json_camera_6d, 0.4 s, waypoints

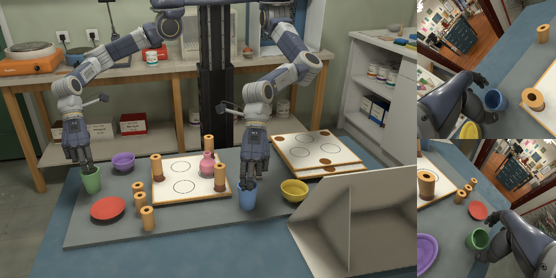R -373 74 1000, 4 87 48, 34 44 -83, 71, tips 15 4 124, 24 89 125, 6 90 125, -10 41 66, -21 39 60. L 110 107 908, 3 88 48, 17 -48 86, 70, tips 15 -4 124, 24 -89 126, 6 -89 125, -10 -40 66, -21 -39 60. Base. Camera 649, -3 -88 -48
{"right": {"position": [-0.373, 0.074, 1.000], "rotation": [0.938, -0.197, 0.285, 0.345, 0.443, -0.828], "gripper": 0.071, "thumb": [0.015, 0.004, 0.124], "index": [0.024, 0.089, 0.125], "middle": [0.006, 0.090, 0.125], "ring": [-0.010, 0.041, 0.066], "little": [-0.021, 0.039, 0.060]}, "left": {"position": [0.110, 0.107, 0.908], "rotation": [-0.985, -0.054, 0.164, 0.170, -0.478, 0.862], "gripper": 0.070, "thumb": [0.015, -0.004, 0.124], "index": [0.024, -0.089, 0.126], "middle": [0.006, -0.089, 0.125], "ring": [-0.010, -0.040, 0.066], "little": [-0.021, -0.039, 0.060]}, "base": [0.000, 0.000, 0.000]}

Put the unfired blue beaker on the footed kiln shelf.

{"right": {"position": [-0.372, 0.103, 1.015], "rotation": [0.942, -0.185, 0.281, 0.335, 0.444, -0.831], "gripper": 0.071, "thumb": [0.015, 0.004, 0.125], "index": [0.024, 0.090, 0.125], "middle": [0.007, 0.090, 0.125], "ring": [-0.010, 0.040, 0.065], "little": [-0.021, 0.039, 0.060]}, "left": {"position": [0.111, 0.135, 0.923], "rotation": [-0.983, -0.052, 0.175, 0.178, -0.484, 0.857], "gripper": 0.070, "thumb": [0.015, -0.004, 0.124], "index": [0.024, -0.089, 0.126], "middle": [0.006, -0.089, 0.125], "ring": [-0.010, -0.040, 0.066], "little": [-0.021, -0.039, 0.059]}, "base": [0.000, 0.000, 0.000]}
